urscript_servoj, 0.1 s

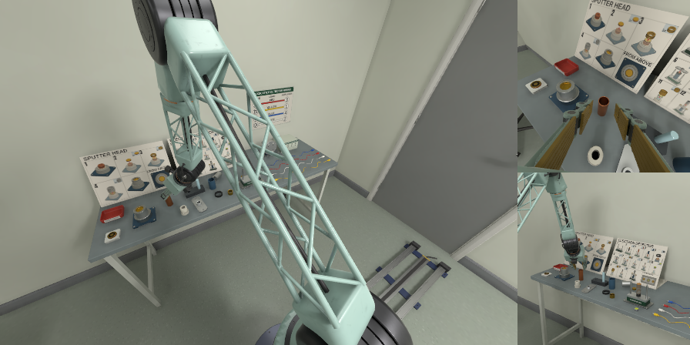R joints -11 44 118 147 28 14, 886 257 122, 59 38 -72, 54 -84 0, 56. Torso joints 153. Base. Camera 56 169 776, 69 -39 -61, -49 -87 0
servoj([-0.1937, 0.7656, 2.0639, 2.5691, 0.4929, 0.2383])
rq_move(174)
set_torso([0.153])
set_base([0.000, 0.000, 0.0000])

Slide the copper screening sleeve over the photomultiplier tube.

servoj([-0.1971, 0.7824, 2.0547, 2.5788, 0.5103, 0.2312])
set_base([0.000, 0.000, -0.0001])
